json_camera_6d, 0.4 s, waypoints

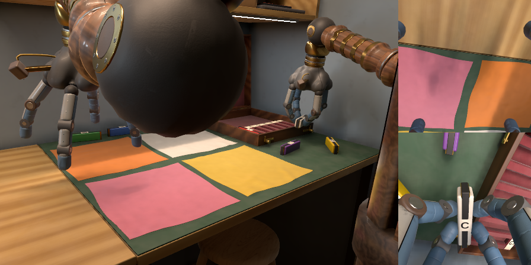R 347 -48 1070, -6 90 43, -20 -43 88, 28, tips 0 -24 178, 24 1 177, 1 23 177, -23 -2 177. L -239 6 652, -11 92 38, -99 -8 -10, 195, tips 0 110 179, 110 0 179, 0 -110 179, -110 0 179. Base. Camera 324, 3 -96 -28
{"right": {"position": [0.347, -0.048, 1.070], "rotation": [-0.977, 0.035, -0.211, -0.205, -0.433, 0.878], "gripper": 0.028, "thumb": [0.000, -0.024, 0.178], "index": [0.024, 0.001, 0.177], "middle": [0.001, 0.023, 0.177], "ring": [-0.023, -0.002, 0.177]}, "left": {"position": [-0.239, 0.006, 0.652], "rotation": [0.058, 0.390, -0.919, -0.992, -0.083, -0.098], "gripper": 0.195, "thumb": [0.000, 0.110, 0.179], "index": [0.110, 0.000, 0.179], "middle": [0.000, -0.110, 0.179], "ring": [-0.110, 0.000, 0.179]}, "base": [0.000, 0.000, 0.000]}

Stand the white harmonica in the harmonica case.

{"right": {"position": [0.329, -0.049, 1.073], "rotation": [-0.902, 0.110, -0.418, -0.423, -0.422, 0.802], "gripper": 0.012, "thumb": [0.000, -0.016, 0.174], "index": [0.014, -0.008, 0.172], "middle": [-0.005, 0.014, 0.172], "ring": [-0.014, 0.004, 0.173]}, "left": {"position": [-0.239, 0.006, 0.652], "rotation": [0.072, 0.389, -0.918, -0.990, -0.081, -0.112], "gripper": 0.195, "thumb": [0.000, 0.110, 0.179], "index": [0.110, 0.000, 0.179], "middle": [0.000, -0.110, 0.179], "ring": [-0.110, 0.000, 0.179]}, "base": [-0.001, 0.001, 0.000]}
